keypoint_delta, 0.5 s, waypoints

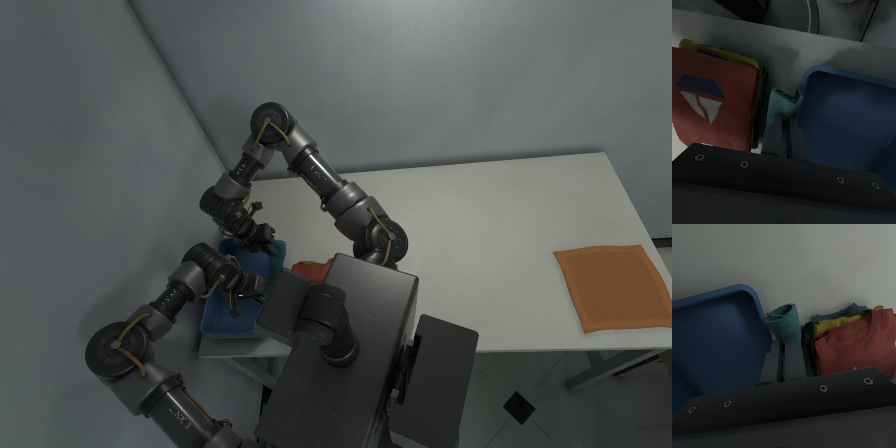R -341 966 560, 27 96 -1, 96 -27 -4, 5. L -347 966 399, 26 97 -1, -96 26 4, 7. Base. Camera 1074, -12 83 55, 99 14 0

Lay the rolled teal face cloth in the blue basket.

R446498502488502501479507501 L446498503488501500480506501 B500500500
